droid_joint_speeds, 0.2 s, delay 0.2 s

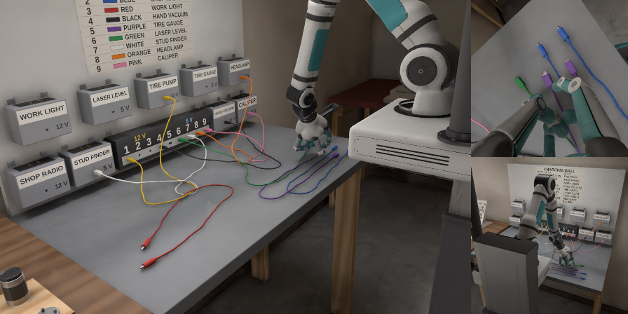R joints 3 32 133 -75 34 -26, 435 -155 44, 4 -55 -84, -6 83 -55, 39, tips 0 28 99, 20 -6 146, 16 22 109, -16 22 108, -19 -6 147. Torso joints 752. Base. Camera -191 1038 526, 60 -71 -36, -78 -63 -5

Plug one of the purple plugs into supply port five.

[0.16, 0.19, -0.19, 0.11, -0.01, 0.01, 0.75, 0.000, 0.000, 0.000, 0.000, 0.000, 0.000, 0.000, 0.000, 0.000, 0.000, 0.000, 0.000, 0.000, 0.000, 0.000, 0.000, 0.000, 0.000, 0.00]
